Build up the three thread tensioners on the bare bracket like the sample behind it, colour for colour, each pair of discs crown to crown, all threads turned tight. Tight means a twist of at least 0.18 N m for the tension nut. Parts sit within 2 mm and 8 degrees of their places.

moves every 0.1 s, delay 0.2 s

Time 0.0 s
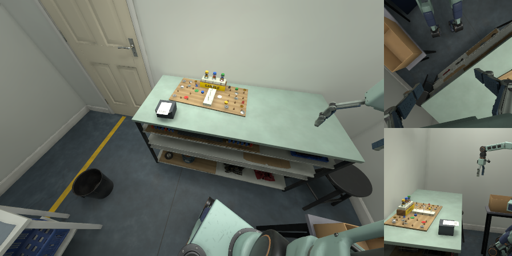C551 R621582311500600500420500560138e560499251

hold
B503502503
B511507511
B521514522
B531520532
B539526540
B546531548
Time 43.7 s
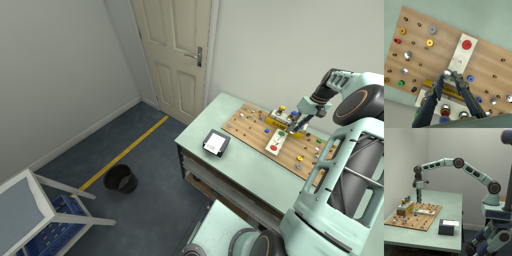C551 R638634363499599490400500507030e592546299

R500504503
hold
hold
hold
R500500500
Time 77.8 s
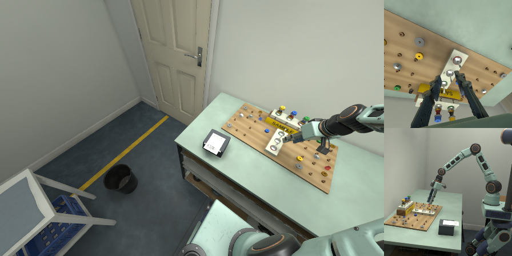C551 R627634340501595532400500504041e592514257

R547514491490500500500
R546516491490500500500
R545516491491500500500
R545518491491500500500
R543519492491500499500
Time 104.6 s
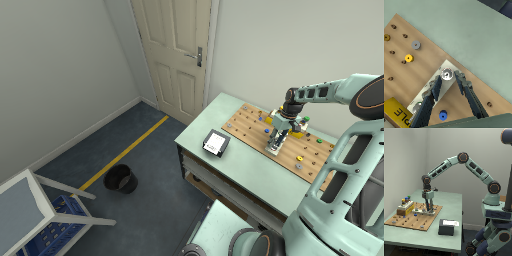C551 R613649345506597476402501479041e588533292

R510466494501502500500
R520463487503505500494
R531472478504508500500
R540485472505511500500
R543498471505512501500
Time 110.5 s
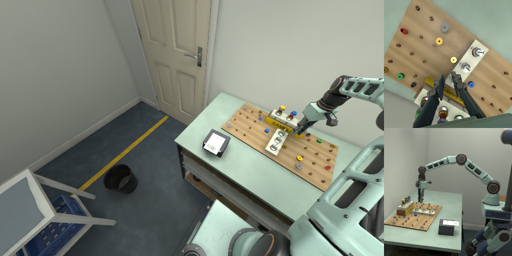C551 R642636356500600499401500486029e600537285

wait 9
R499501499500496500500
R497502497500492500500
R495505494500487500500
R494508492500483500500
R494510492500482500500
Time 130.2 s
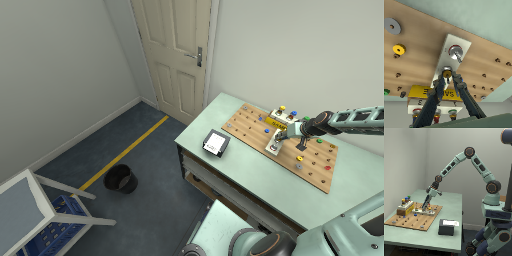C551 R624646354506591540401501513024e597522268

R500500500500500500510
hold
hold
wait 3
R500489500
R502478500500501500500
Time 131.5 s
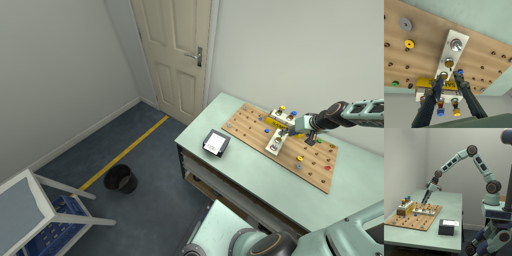C551 R629634354507592539401500516034e594517263

R548502496500510500500
R548506496500510500500
R548508497499510500500
R548510497499511500500
R547512497500510500500
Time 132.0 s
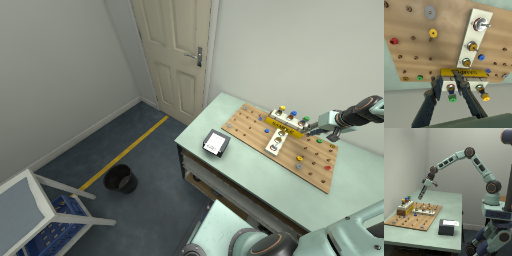C551 R654631352513592537406500534034e601524265

R546513497500510499500
R547514496500510499500
R545514497500510499500
R545516496500510499500
R545518497500509500500
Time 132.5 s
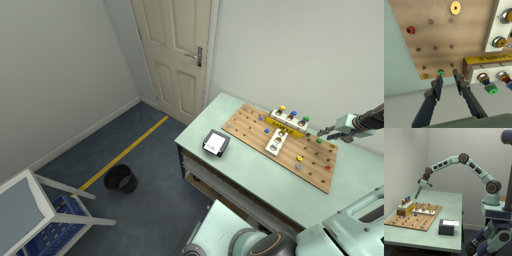C551 R680638351519593533414499551034e611538271

R543519498500509500500
R534517498500507499500
R523512499500505498500
R513508499500503499500
R504505500
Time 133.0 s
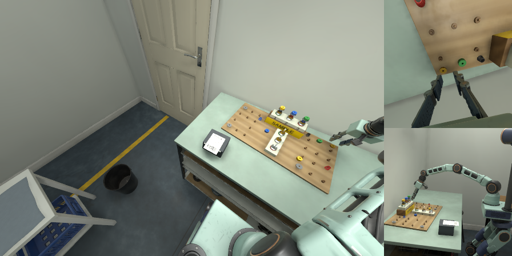C551 R703647350523593529424499565034e619562277

R500502501
hold
hold
hold
hold
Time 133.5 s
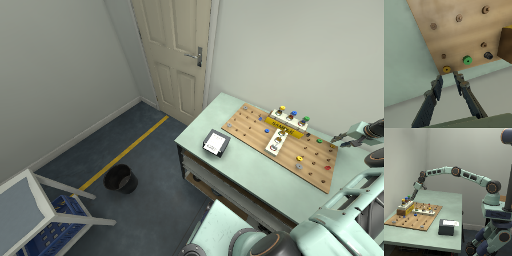C551 R706650349525593528426500567034e620567279

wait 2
R500507501
R500513501500500499500
R500514500
R499510500
R500506500
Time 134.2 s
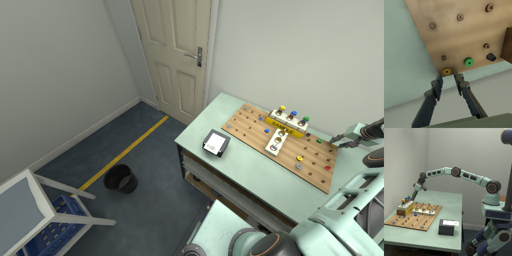C551 R706653350525593528425500567034e620568279

R500503500
hold
hold
hold
R500500500499500500483
hold
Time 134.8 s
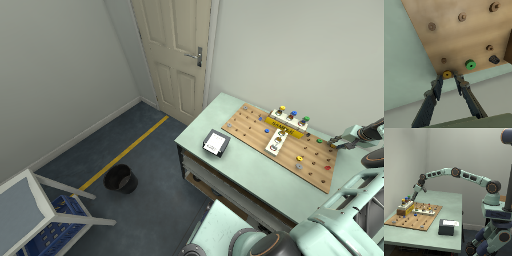C551 R706656350526593528425500567034e620569279

hold
hold
hold
hold
hold
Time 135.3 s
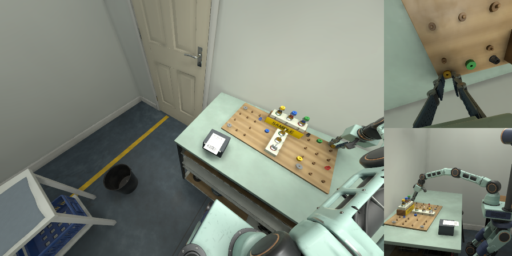C551 R706656350526593527426501567023e620570280

hold
R495492500
R488483500500498500500
R474477499500496500500
R461479497500494501500
R455481496500493501500
R452484496500492501500e484456483
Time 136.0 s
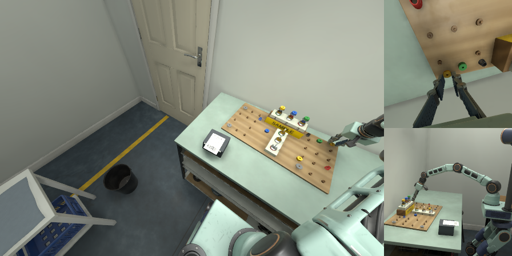C551 R698649349525593529423501564023e618558277

R452488497500492501500
R451490498500492501500
R451490497499492501500
R451491496499492501500
R451492497500491501500
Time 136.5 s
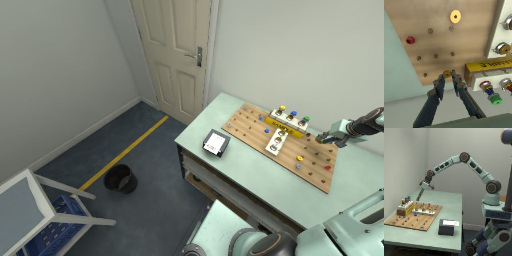C551 R672641347521592532414501552023e608534269

R452492497500492501500
R451492497500492501500
R450493497499492501500
R452494497499492501500
R452495497500492501500
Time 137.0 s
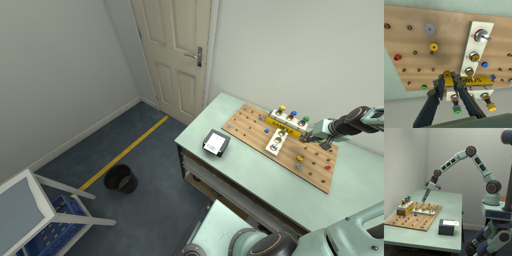C551 R645636345516592535408501538023e597519264

R451496497500492501500
R453497497500492501500
R462500498500494501500
R474503498500496501500
R487504499500497501500
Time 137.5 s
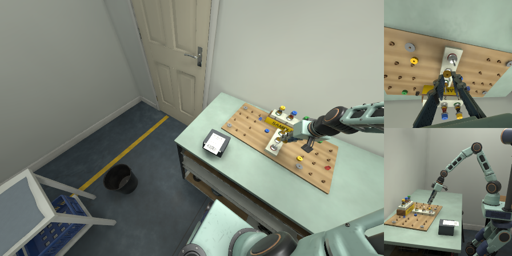C551 R619634342510592537403501524023e586510260

R496503500
hold
hold
R501500500
hold
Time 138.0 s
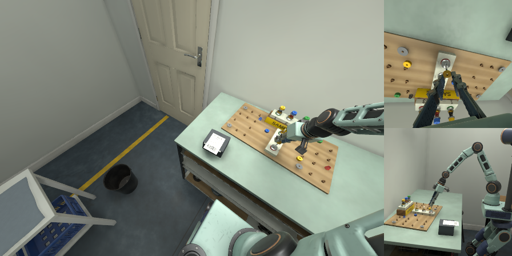C551 R614636342508593537402500521023e584510259

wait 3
R500501500
R499503500499500499500
R499505499
R500506500
R500506500
R500505500
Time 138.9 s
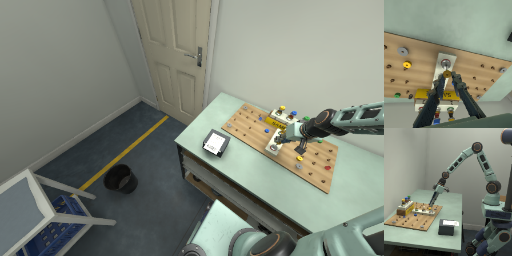C551 R614637342509593536402501521023e584510260

R500505500
R500506500
R500506500
R500506500
R500500500
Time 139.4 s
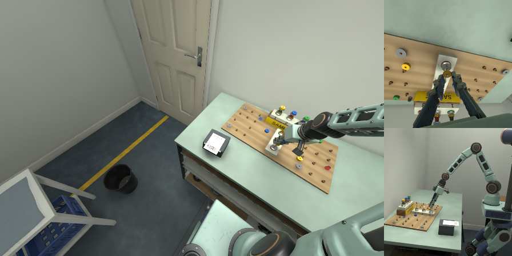C551 R614640342509593536402501521023e585511262

hold
hold
hold
hold
hold
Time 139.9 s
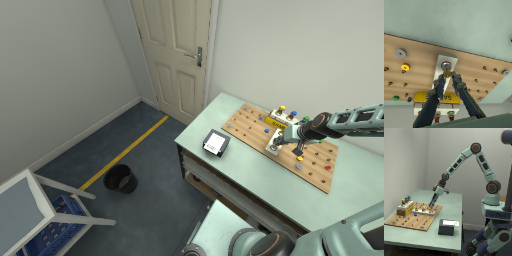C551 R614640342509593536402501521023e585511262

hold
R500500499
R500501499
R501501500
hold
R500500501
hold
R500500500
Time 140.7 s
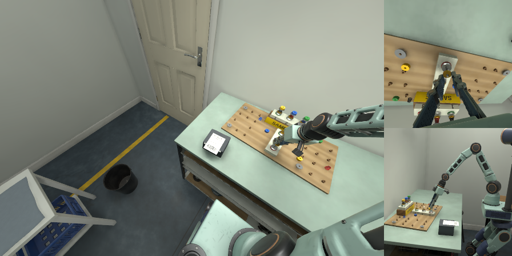C551 R614641342508593536402501521023e585511262

hold
R500503500
R500505500
R500506500
R500506500
R500506500
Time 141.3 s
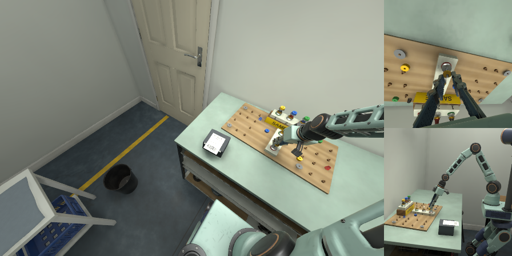C551 R614642342509593536402501521023e586512263

R500506499
R500506499
R500506500
R500505500
R500503500
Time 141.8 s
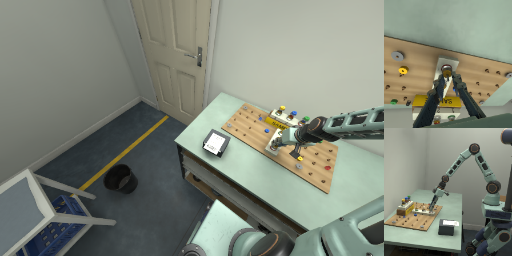C551 R614645342508593536402501521023e587513264

hold
hold
R500500500500500500511
hold
hold
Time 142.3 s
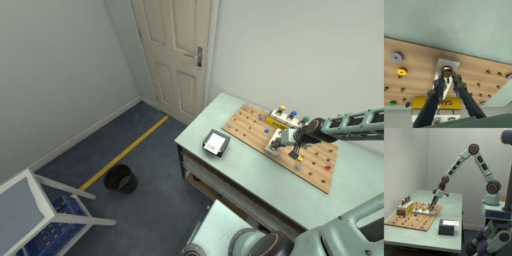C551 R614646342509593536402501521023e588514265

hold
hold
hold
R500489500
R502476501
R513466505501498500500
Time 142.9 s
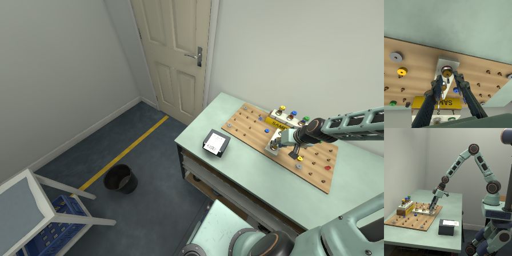C551 R614646342509593536402501521034e587514265

R526464510502496500492
R538470514503494501500
R545479517504492501500
R549487518504492500500
R549492518504492500500
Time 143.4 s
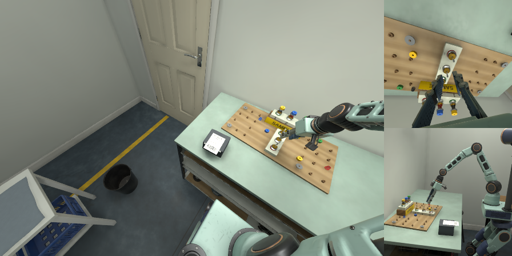C551 R624630346506592539401500515026e590512257

R549497519505492500500
R551501518505492499500
R550505519505492499500
R549508519504492499500
R548514518504492499500
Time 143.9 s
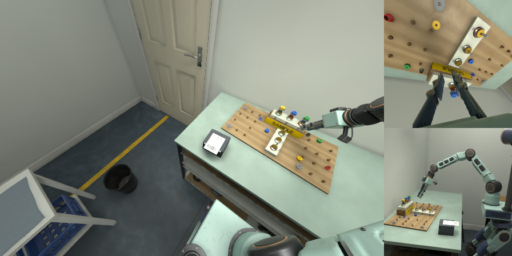C551 R651626356498589546400499499026e609529257

R546520517505493499500
R540530514504494499500
R532536512503495499500
R519535508
R508528503
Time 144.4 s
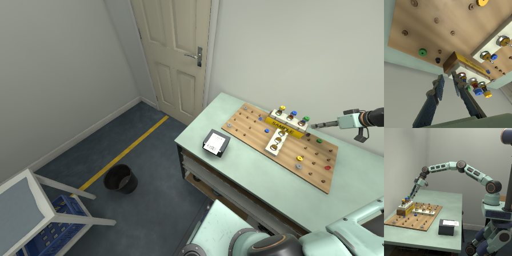C551 R675636366491586551401499484026e623559268

R503515501
R501507501
hold
hold
hold
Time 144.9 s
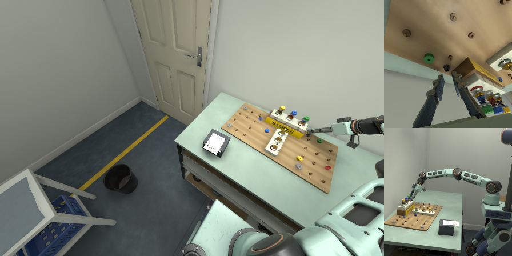C551 R680649368490585552402500481026e624573273

R500500500
hold
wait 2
R499507500
R498515500500499499500
R498516500
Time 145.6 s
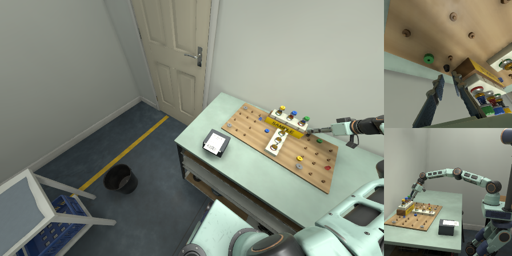C551 R680649368490585552402500482026e625573273

R500511500
R500507499
R500504500
R500501500
hold
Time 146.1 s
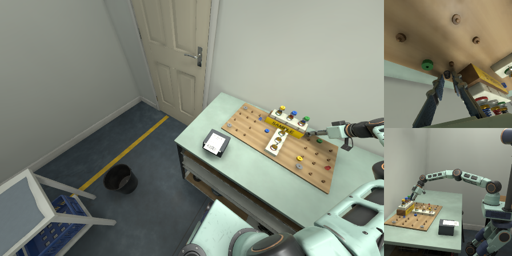C551 R680655368491585552402501481026e625576272

R500500500500500500488
hold
hold
hold
hold
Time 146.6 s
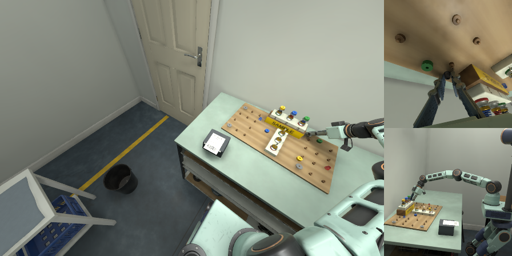C551 R680655368491585552402501481018e625576272

hold
R500489500
R500476500
R500462500
R499453500
R495449500
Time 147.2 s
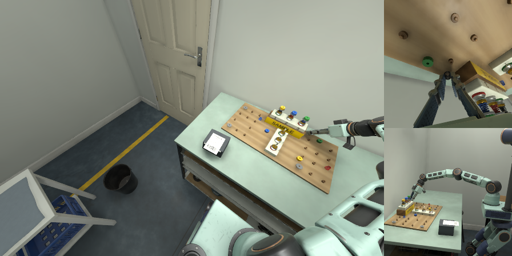C551 R680650368491585552402501481017e625573272

R489451500
R477457500500500501500
R466466499
R456479499
R451492499e487463478
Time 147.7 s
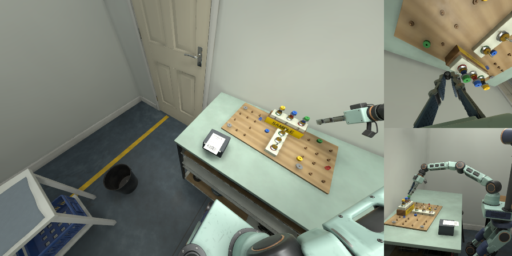C551 R674625368491585552402501481017e621555268

R450504499e488471482
R451513499
R453522499
R459527499500500501500
R474526499
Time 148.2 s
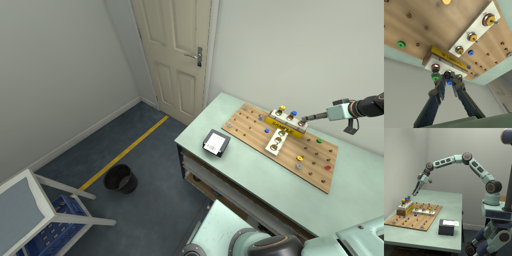C551 R649622367491585552402501482017e614535258

R486523499
R494515499
R498507500
hold
hold
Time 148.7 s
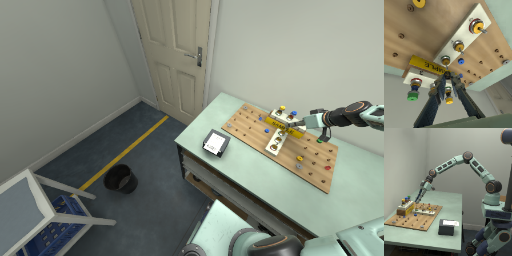C551 R636635366490585552402500482017e613534258

hold
R500500500
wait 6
R500501500
R499503499
R498505498
R499505498
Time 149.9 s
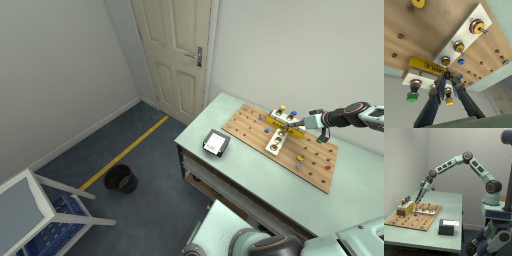C551 R636635366490585552402500482017e613534259

R500506499
R500506500
R500506500
R500506500
R500506500
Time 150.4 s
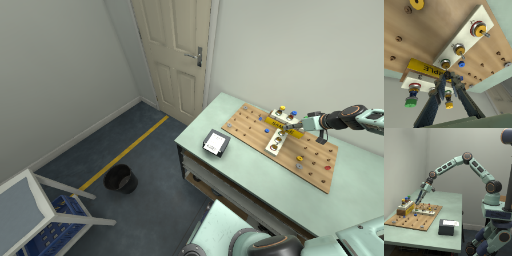C551 R635638366490585552402500482017e614535259

R500505500
R500505500
R500506500
R500506500
R500506500
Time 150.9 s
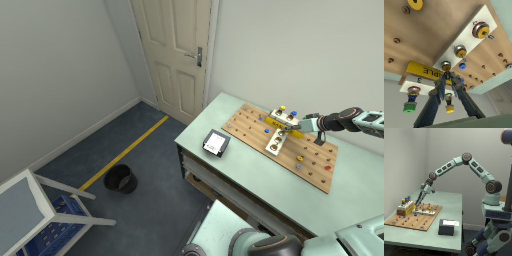C551 R635641366490585552402500482017e615537259

R500506500
R500505500
hold
hold
R500500500
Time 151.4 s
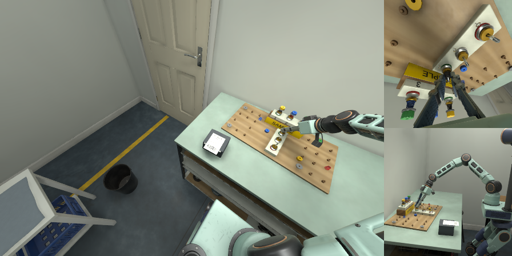C551 R635644366490585552402500482017e616538260

hold
R500500500500499499513
hold
R500500500500500500500
hold
hold
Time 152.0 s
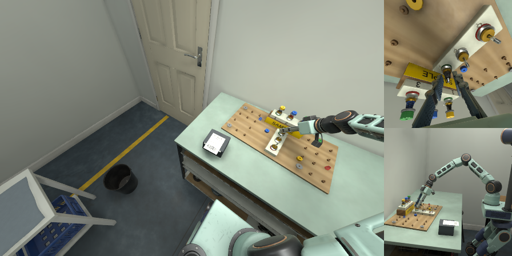C551 R635645366491585552402501481030e616538260

hold
R500489500
R502478497499501500500
R512477485495506501500
R522485473491511502500
R527493467489512502500
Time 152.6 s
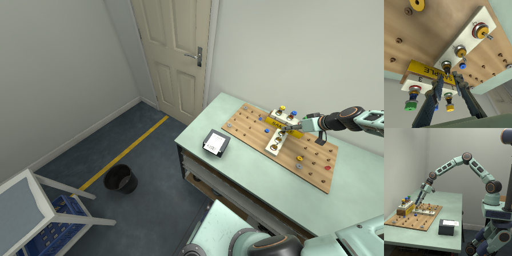C551 R636639364491586551401500483030e614536259

R528500465489513502500
R529505465488514502500
R529508465488514502500
R528509466488513502500
R529511464488514502500
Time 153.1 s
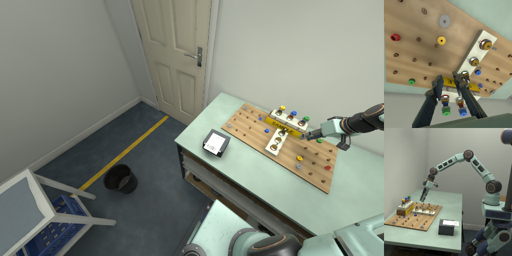C551 R652637346499594534400496508030e609529259

R528512465489514502500
R528513465488514502500
R528514465488513502500
R527515466489513502500
R522514473491510501500
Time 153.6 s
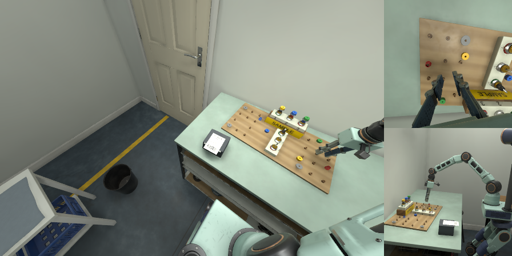C551 R668643327501599512407496535030e611533264

R515513481493507500500
R507510491496504500500
R503506497
hold
hold
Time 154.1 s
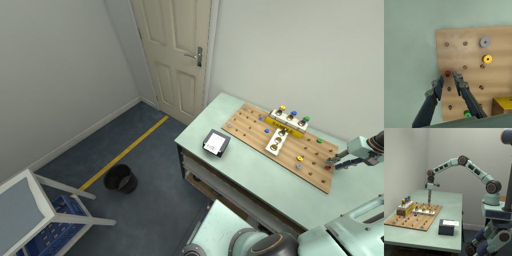C551 R676649316500600500413500549030e615542267

hold
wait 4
R500507500
R500514501500500499500
R500515501
R499511500
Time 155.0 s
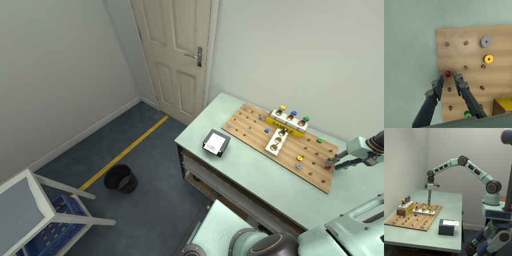C551 R677651316500600500413500549030e615542268

R499507500
R500504500
hold
hold
R500500500500500500484
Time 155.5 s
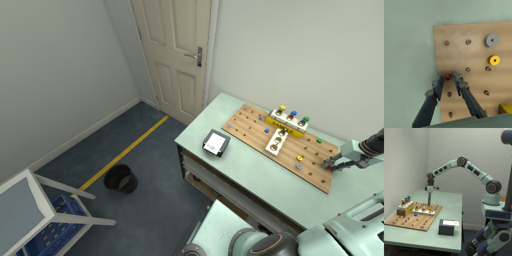C551 R677656316501600500413501549030e616545269

hold
hold
hold
hold
hold
